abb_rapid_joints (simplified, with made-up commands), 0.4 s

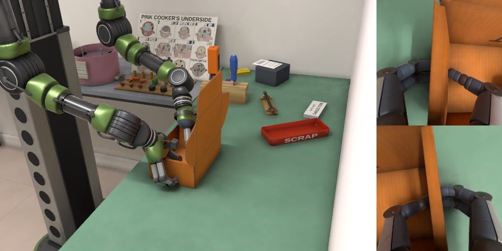R joints -8 -4 79 47 -56 63, 511 -102 11, 47 2 -88, 7 -100 2, 4, tips 0 -12 128, 12 9 130, -12 10 131. L joints -9 -9 83 50 -47 67, 492 100 12, 50 0 -87, 8 -100 5, 23, tips 0 22 128, 12 -19 129, -12 -18 130. Torso joints 763. Base. Camera 1039 -850 696, -47 74 -48, 86 51 -5
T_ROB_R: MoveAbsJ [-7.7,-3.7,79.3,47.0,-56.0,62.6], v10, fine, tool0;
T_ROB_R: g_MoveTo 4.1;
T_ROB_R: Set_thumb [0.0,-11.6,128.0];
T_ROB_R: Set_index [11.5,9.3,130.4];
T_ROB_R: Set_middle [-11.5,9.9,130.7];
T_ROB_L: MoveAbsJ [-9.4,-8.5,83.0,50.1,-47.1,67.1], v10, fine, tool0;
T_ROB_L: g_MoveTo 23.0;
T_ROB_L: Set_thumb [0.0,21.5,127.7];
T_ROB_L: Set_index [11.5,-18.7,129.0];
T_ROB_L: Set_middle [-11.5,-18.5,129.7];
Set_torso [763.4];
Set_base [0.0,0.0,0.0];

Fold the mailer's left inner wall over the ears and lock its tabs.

T_ROB_R: MoveAbsJ [-7.6,-4.2,78.0,48.8,-54.0,59.3], v20, fine, tool0;
T_ROB_R: g_MoveTo 0.0;
T_ROB_R: Set_thumb [0.0,-5.0,124.4];
T_ROB_R: Set_index [11.5,1.9,126.5];
T_ROB_R: Set_middle [-11.5,2.8,127.2];
T_ROB_L: MoveAbsJ [-9.4,-9.2,83.8,49.8,-47.0,66.9], v10, fine, tool0;
T_ROB_L: g_MoveTo 8.0;
T_ROB_L: Set_thumb [0.0,17.0,126.8];
T_ROB_L: Set_index [11.5,-16.1,128.4];
T_ROB_L: Set_middle [-11.5,-15.9,129.3];
Set_torso [761.4];
Set_base [-0.1,0.0,0.0];
